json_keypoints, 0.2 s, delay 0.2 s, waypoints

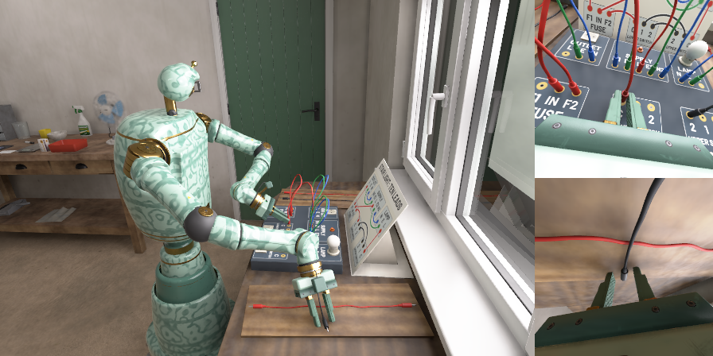R 620 -432 25, 28 -50 -82, 88 48 0, 33. L 469 25 75, 82 0 -57, 0 -100 0, 11. Base. Camera 623 -1114 717, -17 91 -37, 98 16 -7
{"right": {"points": [586.9, -372.3, 123.2, 597.1, -444.6, 24.4, 643.3, -419.1, 24.6]}, "left": {"points": [370.4, 24.5, 142.8, 469.4, 9.6, 75.0, 469.3, 40.3, 75.0]}, "base": [0.0, 0.0, 0.000]}

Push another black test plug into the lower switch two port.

{"right": {"points": [587.0, -372.7, 120.5, 596.7, -443.9, 20.9, 643.0, -418.6, 21.2]}, "left": {"points": [370.0, 24.6, 140.1, 469.2, 15.2, 72.6, 469.1, 35.2, 72.6]}, "base": [-0.1, 0.1, 0.000]}
